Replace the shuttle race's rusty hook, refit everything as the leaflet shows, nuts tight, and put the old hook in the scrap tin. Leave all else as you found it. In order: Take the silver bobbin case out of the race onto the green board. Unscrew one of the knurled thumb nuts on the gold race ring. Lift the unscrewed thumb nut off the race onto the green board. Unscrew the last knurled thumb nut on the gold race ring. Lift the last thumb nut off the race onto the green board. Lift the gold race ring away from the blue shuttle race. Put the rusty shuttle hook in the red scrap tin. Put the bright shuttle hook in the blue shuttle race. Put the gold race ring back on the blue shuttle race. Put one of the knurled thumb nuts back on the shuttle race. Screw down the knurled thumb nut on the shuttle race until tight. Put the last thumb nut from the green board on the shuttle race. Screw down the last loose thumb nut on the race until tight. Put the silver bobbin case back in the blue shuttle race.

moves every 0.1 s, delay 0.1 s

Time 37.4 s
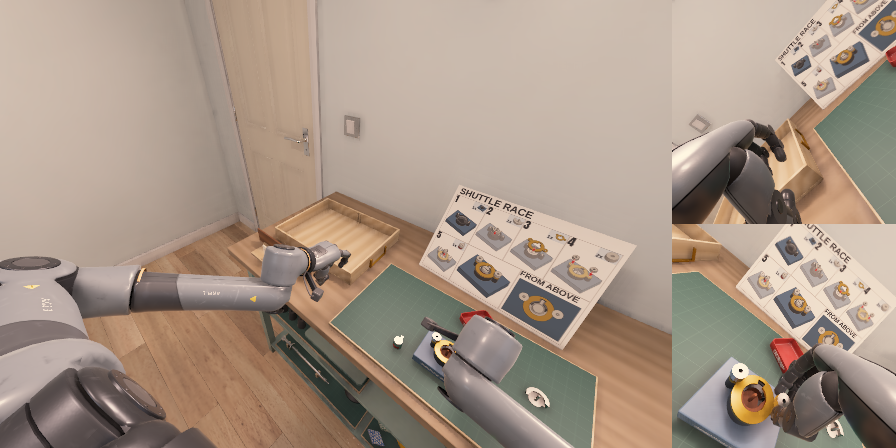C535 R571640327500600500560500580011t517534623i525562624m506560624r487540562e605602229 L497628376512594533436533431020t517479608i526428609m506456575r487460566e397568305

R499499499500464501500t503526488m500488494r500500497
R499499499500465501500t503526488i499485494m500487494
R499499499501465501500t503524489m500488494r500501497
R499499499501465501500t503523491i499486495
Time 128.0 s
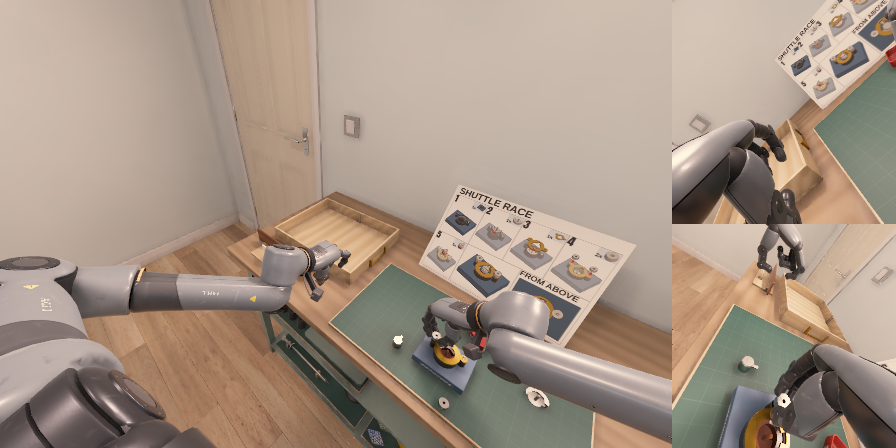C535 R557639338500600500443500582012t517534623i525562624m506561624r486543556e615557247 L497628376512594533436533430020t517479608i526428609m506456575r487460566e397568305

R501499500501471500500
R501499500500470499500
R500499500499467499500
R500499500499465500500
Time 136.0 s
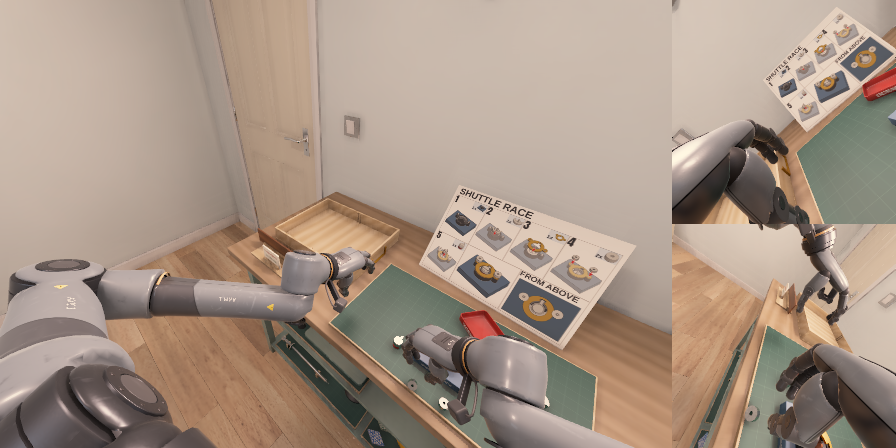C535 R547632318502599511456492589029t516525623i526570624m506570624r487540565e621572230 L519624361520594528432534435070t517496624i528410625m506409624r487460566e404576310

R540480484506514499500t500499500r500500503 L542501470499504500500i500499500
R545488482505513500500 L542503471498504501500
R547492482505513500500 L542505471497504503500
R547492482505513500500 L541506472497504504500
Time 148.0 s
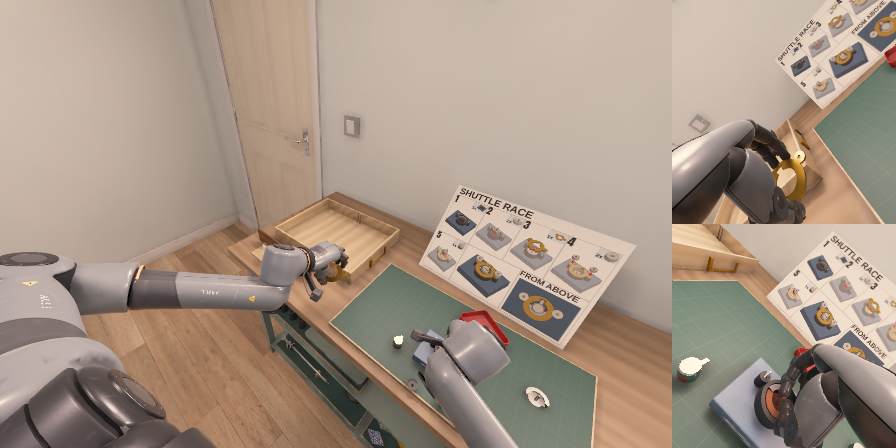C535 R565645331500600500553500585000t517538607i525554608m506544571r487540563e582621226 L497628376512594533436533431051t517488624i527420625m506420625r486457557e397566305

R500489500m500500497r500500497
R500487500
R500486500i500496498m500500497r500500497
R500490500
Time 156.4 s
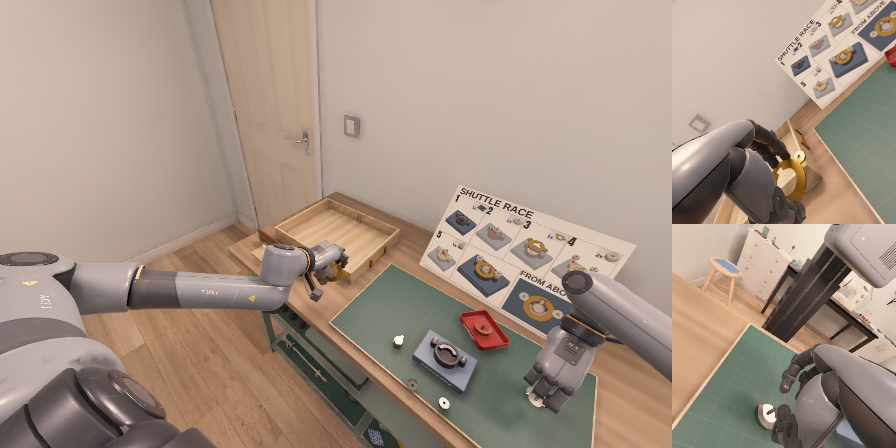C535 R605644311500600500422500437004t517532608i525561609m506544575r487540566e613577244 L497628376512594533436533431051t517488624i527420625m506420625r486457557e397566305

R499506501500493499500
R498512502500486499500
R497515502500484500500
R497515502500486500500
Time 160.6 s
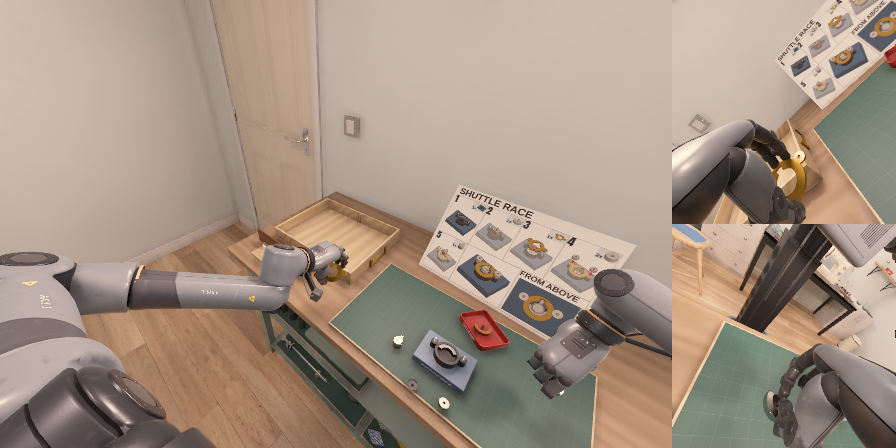C535 R603635312504599511408508463000t517537607i524553609m506545564r486543556e620572233 L497628376512594533436532431051t517488624i527420625m506420625r486457557e397566305

R494491502505519502500
R492493503505519502500
R492493504505518502500
R491494503505518502500
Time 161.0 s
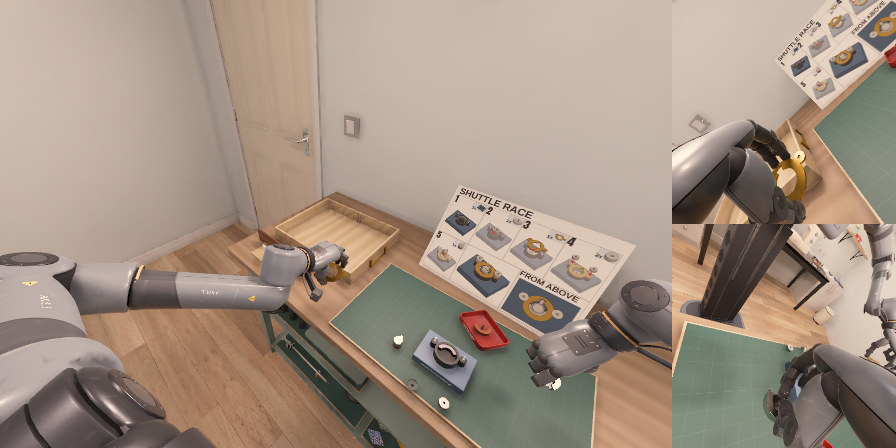C535 R599631314506598517400507494000t517537607i524553609m506545564r486543556e622571224 L497628376512594533436532431051t517488624i527420625m506420625r486457557e397566305

R490495504505519502500
R488496504505518503500
R488497505506518503500
R487497505506518503500
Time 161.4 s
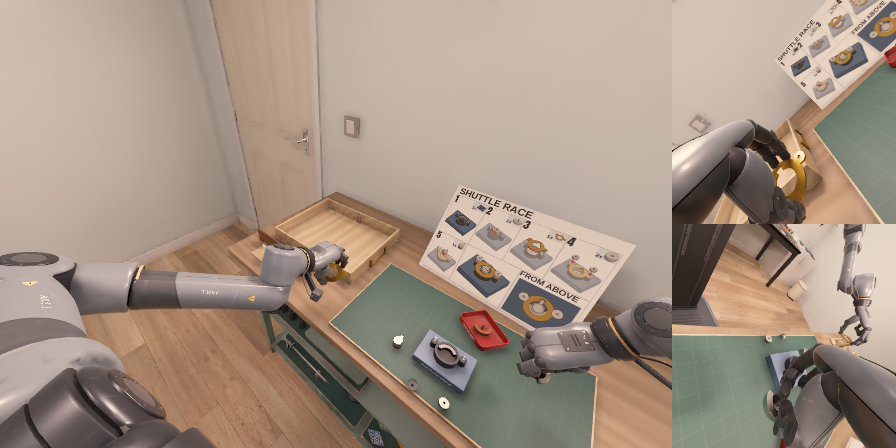C535 R595629316508597523402503522000t517537607i524553609m506545564r486543556e623570216 L497628376512594533436532431051t517488624i527420625m506420625r486457557e397566305

R487497505505518504500e502495484
R487498506505518504500
R487498506505518504500
R486499505504518505500
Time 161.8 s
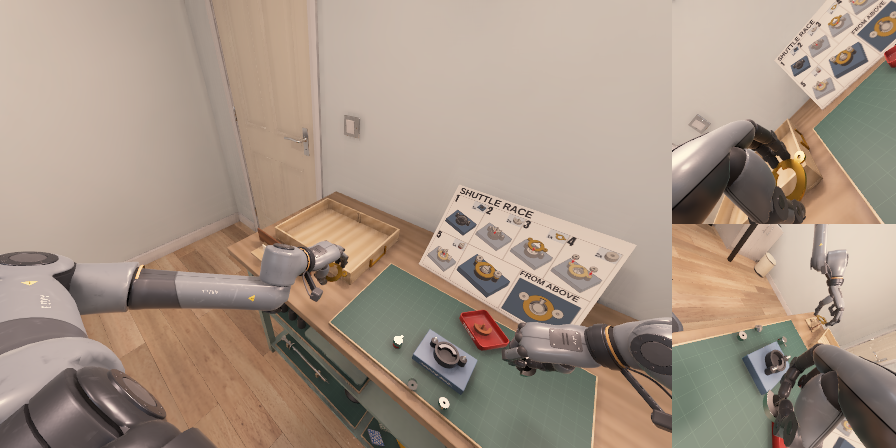C535 R590628319508596526410496544000t517537607i524553609m506545564r486543556e624569211 L497628376512594533436533431051t517488624i527420625m506420625r486457557e397566305

R486500505503518505500
R486500506503518505500
R486500506502518505500
R486499506502518505500
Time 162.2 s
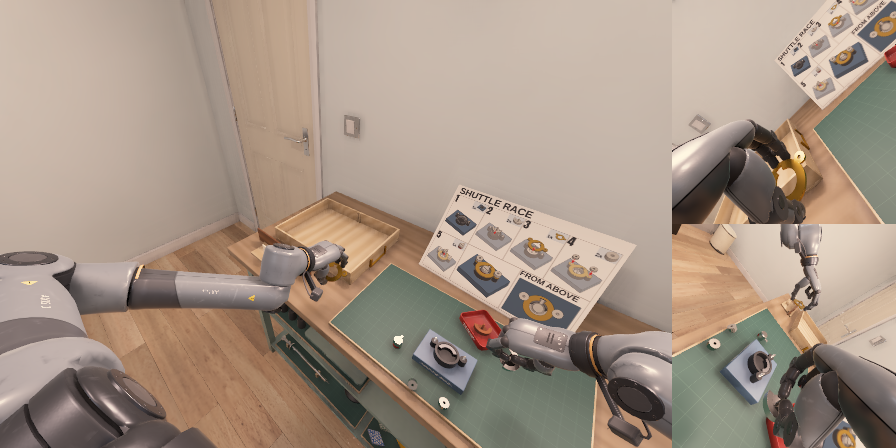C535 R583628322509596527429487569000t517537607i524553609m506545564r486543556e624571208 L497628376512594533436532431051t517488624i527420625m506420625r486457557e397566305

R485501506501518506500
R486501507501518506500
R487501507500518506500
R487501507499518505500
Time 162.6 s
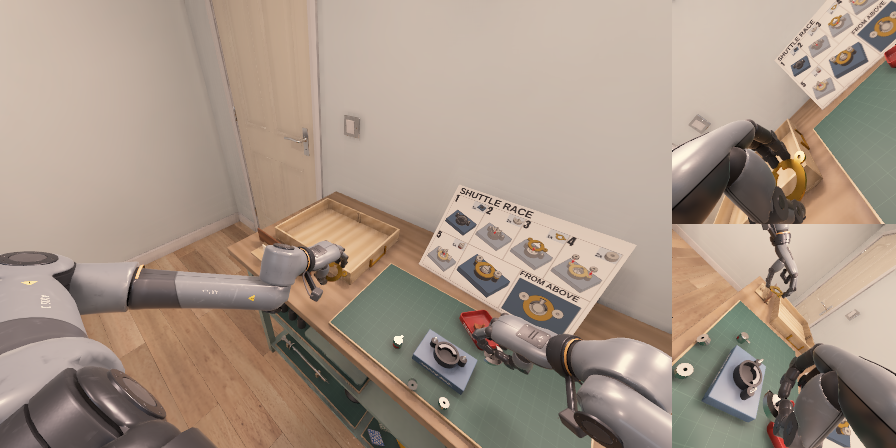C535 R577629324507597525451481585000t517537607i524553609m506545564r486543556e621581208 L497628376512594533436532431051t517488624i527420625m506420625r486457557e397566305

R486502507498518505500
R487502507498518505500
R488503506498518505500
R488503506497518505500
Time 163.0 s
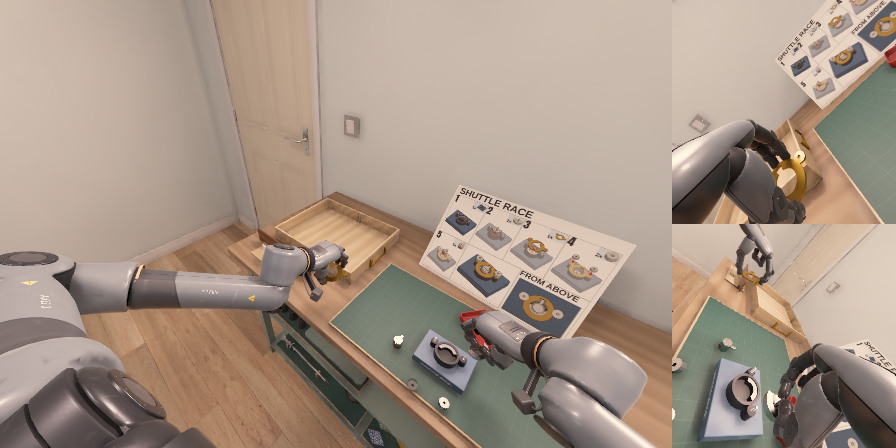C535 R572630327505598520478482596000t517537607i524553609m506545564r486543556e615593212 L497628376512594533436532431051t517488624i527420625m506420625r486457557e397566305

R488503507496518504500
R488504507496519504500
R489504506496519504500
R491505505496518503500
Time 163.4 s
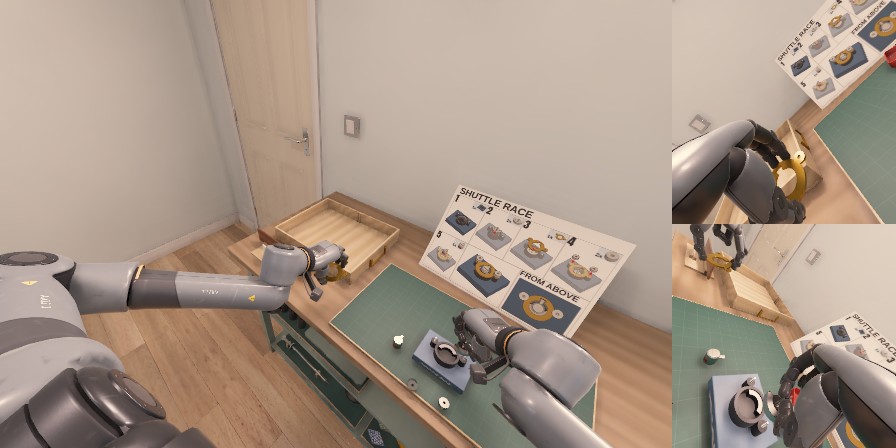C535 R568631329503599512507487599000t517537607i524553609m506545564r486543556e608602219 L497628376512594533436532431051t517488624i527420625m506420625r486457557e397566305

R492506504496518503500
R493508504496518503500
R495509504495518503500
R497511503494518502500
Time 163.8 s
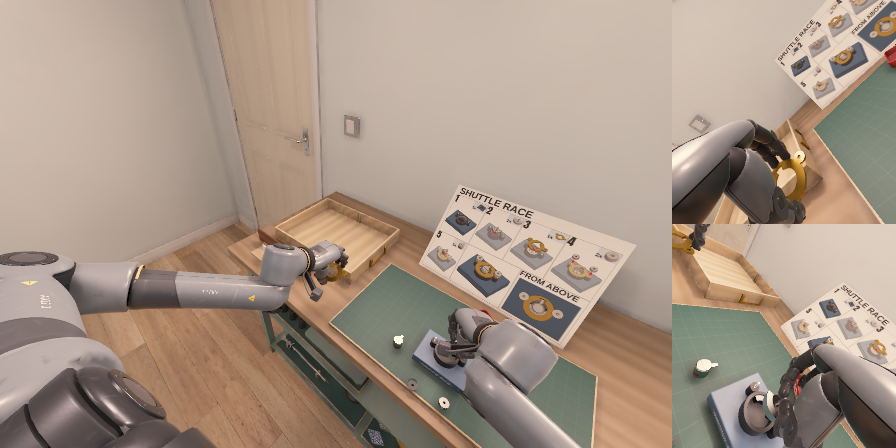C535 R565635331500600505534495594000t517537607i524553609m506545564r486543556e601608226 L497628376512594533436532431051t517488624i527420625m506420625r486457557e397566305

R499512501494518502500t500504499e487505516
R500512501494517502500
R500512500494516501500
R500508500496510500500
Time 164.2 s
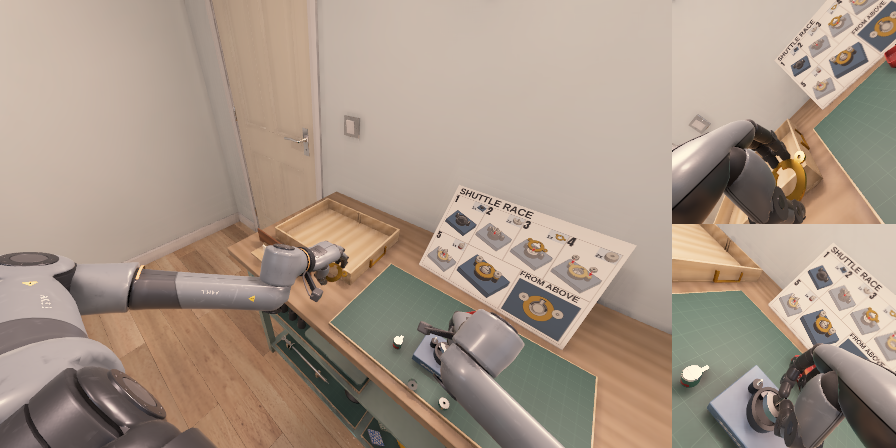C535 R564641330498600496555504583000t516537607i524553609m506545564r486543556e595611232 L497628376512594533436532431051t517488624i527420625m506420625r486457557e397567305

hold
hold
hold
hold
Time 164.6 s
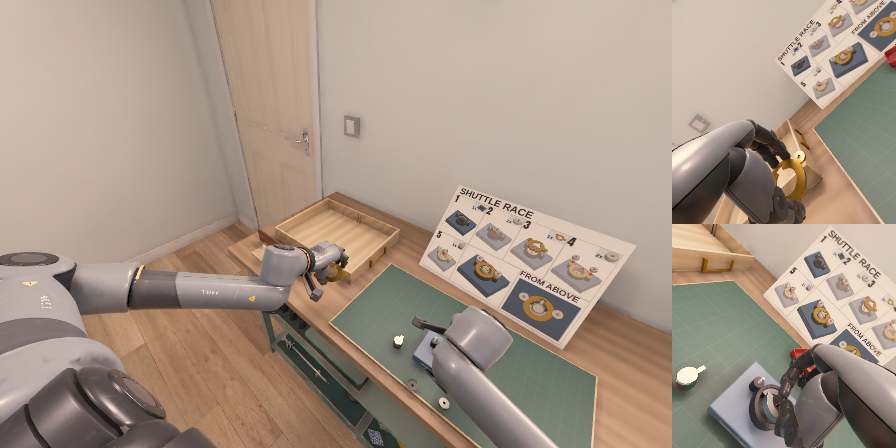C535 R565641331498600496556505583000t516537607i524553609m506545564r486543556e594611233 L497628376512594533436533431051t517488624i527420625m506420625r486457557e397566305

R500501500502504499500
R499503500504508498500
R499504500505509497500
R499503500505508497500
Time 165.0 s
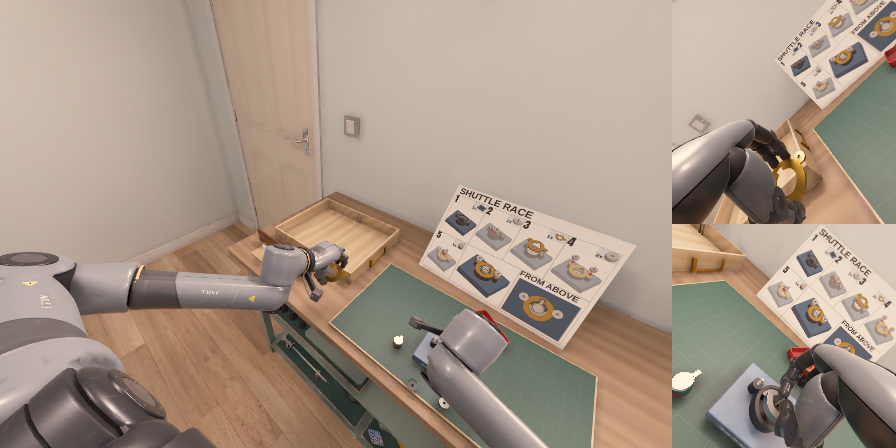C535 R565642331501600502565498576000t516537607i524553609m506545564r486543556e592613232 L497628376512594533436532431051t517488624i527420625m506420625r486457557e397566305

R499503500503505498500
R500503500
R500503500
R500502500
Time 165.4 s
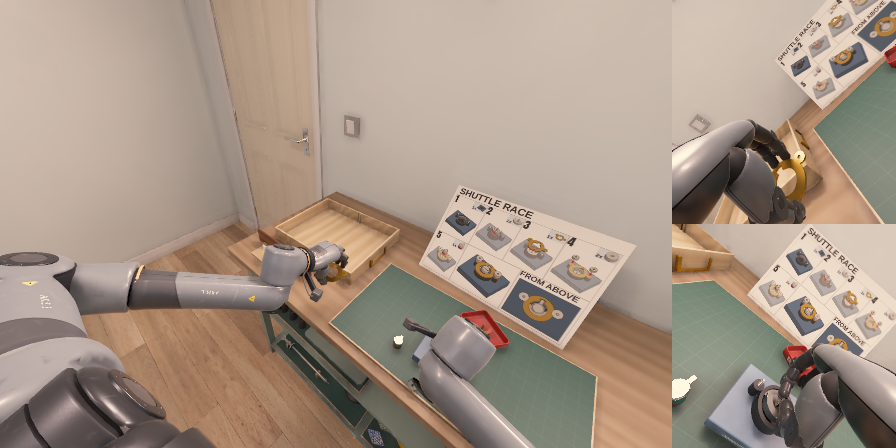C535 R564643331502600503567496574000t516537607i524553609m506545564r486543556e591614232 L497628376512594533436533431051t517488624i527420625m506420625r486457557e397566305

R500502500
hold
R500501499
hold
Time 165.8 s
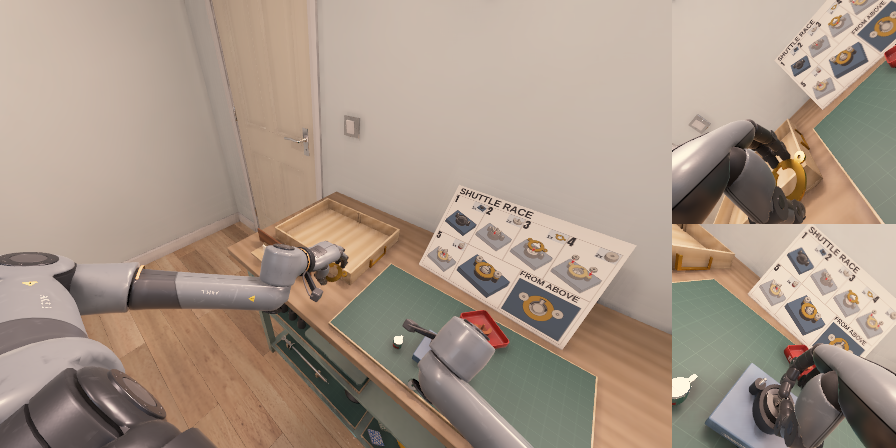C535 R564644331502600503567496574000t516537607i524553609m506545564r486543556e591614232 L497628376512594533436533431051t517488624i527420625m506420625r486457557e397566305

hold
hold
R500502500
R500504500
R500505500
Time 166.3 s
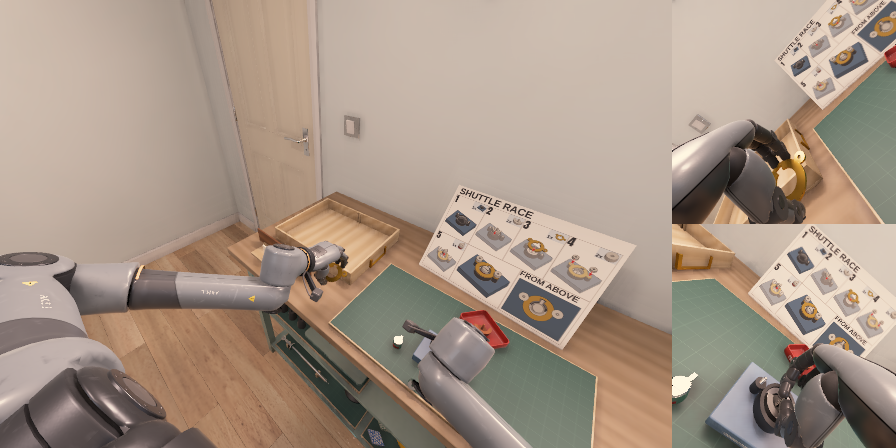C535 R564645331502600503567496574000t516537607i524553609m506545564r486543556e591614232 L497628376512594533436533431051t517488624i527420625m506420625r486457557e397566305

R500504500t501503499i500497499
Rt500501500i500499500
R500501500500499500500t500499500i500501500
Rt500498500i500501500
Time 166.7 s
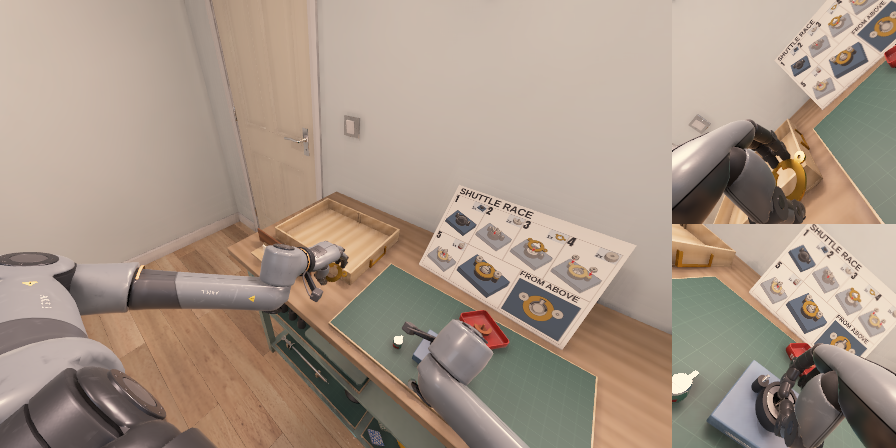C535 R564646331502600503566496575000t516537607i525554609m506545564r486543556e591614232 L497628376512594533436533431051t517488624i527420625m506420625r486457557e397566305

Rt500498500i500502500
Rt500497500i500503500
Rt501494501i501506500m500500502r500499502
Rt501493501m500499506r500499505
R500499499t501494501m500500506r500497506
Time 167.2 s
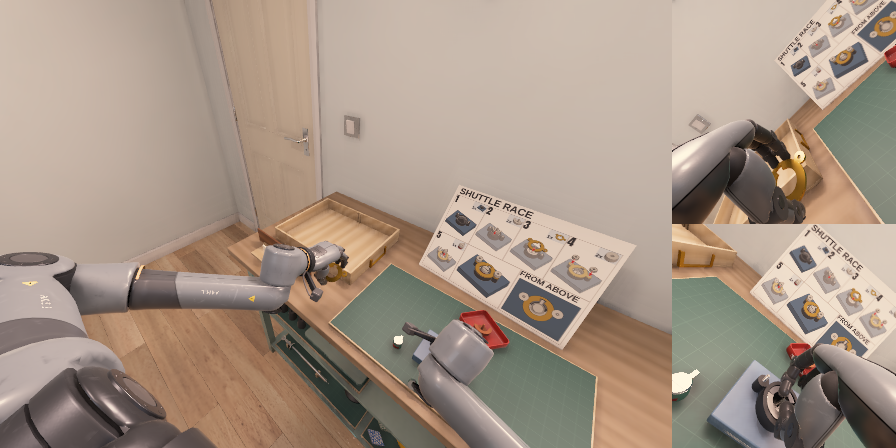C535 R564646331502600503566496575002t516534606i525558609m506545565r487542557e591614231 L497628376512594533436533431051t517488624i527420625m506420625r486457557e397566305

R500497499t501494502m500500506r500498506
R499495499i500501500m500500505r500499505
R499493500t500497502m500499505r500500504
R500492500t500503500
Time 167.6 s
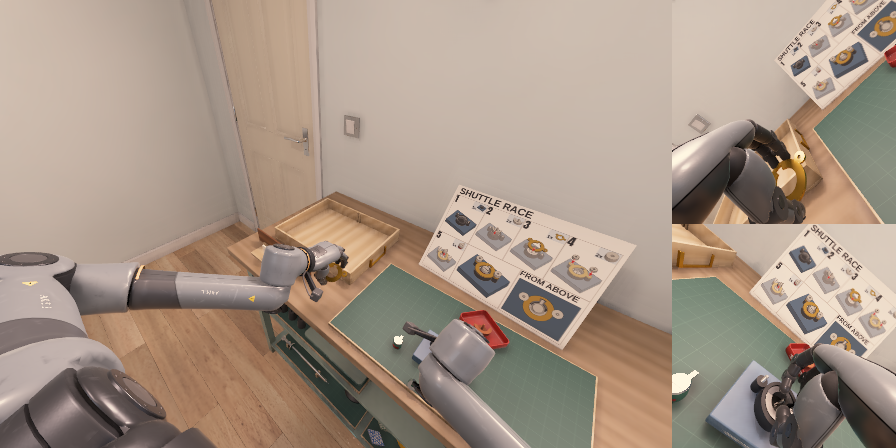C535 R564644331502600503566496575008t518528608i525561609m506544573r487540565e591614232 L497628376512594533436533431051t517488624i527420625m506420625r486457557e397566305

R501490501499500501500
R501488501498501502500
R500486500498501502500
R500489500498501501500
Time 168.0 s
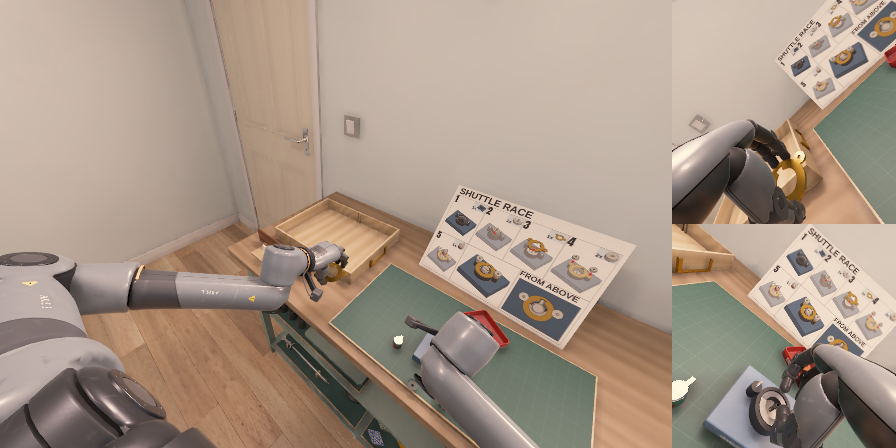C535 R565640331500600502567499574005t518531608i525561609m506543575r487540566e591613233 L497628376512594533436532431051t517488624i527420625m506420625r486457557e397566305

R499495500
hold
hold
R501490499505498498500e507497496 L504494497499501498500
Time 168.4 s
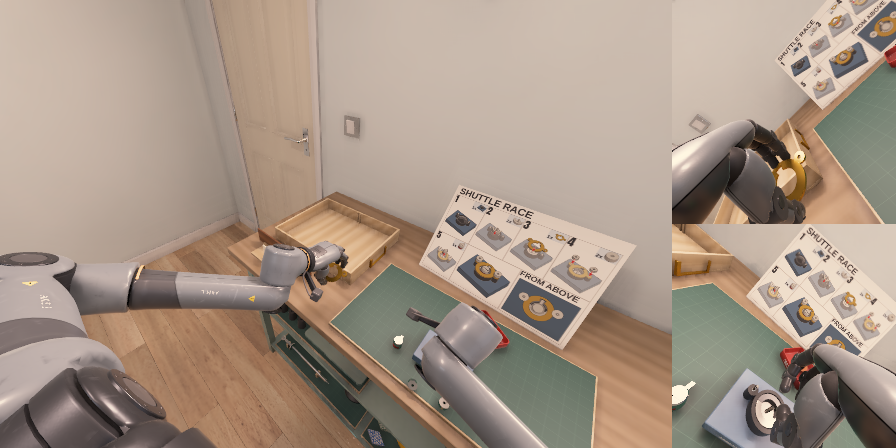C535 R564638331500600500567500574005t518531608i525561609m506543575r487540566e591613234 L497628376512594533436533431051t517488624i527420625m506420625r486457557e397566305

R502481496510497496500e512496489 L509488493498502496500
R511480489511495495500 L519489486498503497500
R521483482510494495500 L529494479499503498500
R531486475509493495500 L537499474499504499500
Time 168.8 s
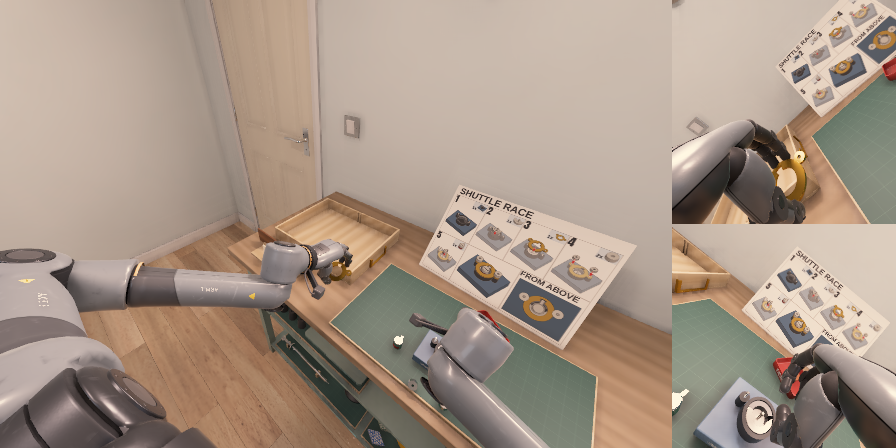C535 R568631329505599513563486577005t518531608i525561609m506543575r487540566e598611225 L503625372517594530435533432051t517488624i527420625m506420625r486457557e399568307

R537489472508492495500 L541500472500504499500
R539490470507492495500e525479443 L543500470500504499500
R539491470506493496500e522473442 L543500469499504499500
R539492470505493496500e518468444 L542501470498504501500
